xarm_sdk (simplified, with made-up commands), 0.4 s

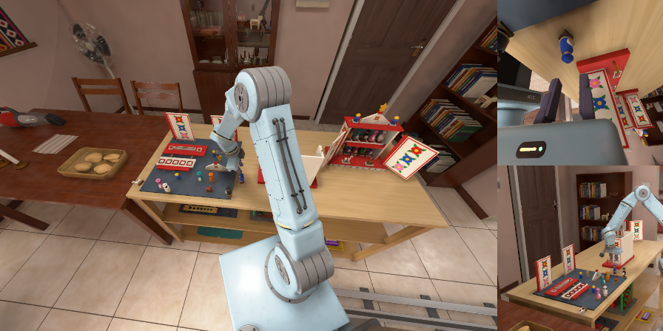R 514 27 117, -10 -32 -94, 89 -45 6, 29. Base. Head -19 49. Camera 13 159 710, 62 -21 -76, -32 -95 0
arm.set_servo_cartesian([514.5, 27.0, 116.8, 176.3, 19.2, 62.1])
arm.set_gripper_position(343)
base.move(0.0, 0.0, 0.0)
head.move(-18.9, 49.1)

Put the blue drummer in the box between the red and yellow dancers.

arm.set_servo_cartesian([514.0, 21.7, 112.5, 176.6, 11.1, 49.4])
base.move(-0.1, 0.0, 0.0)
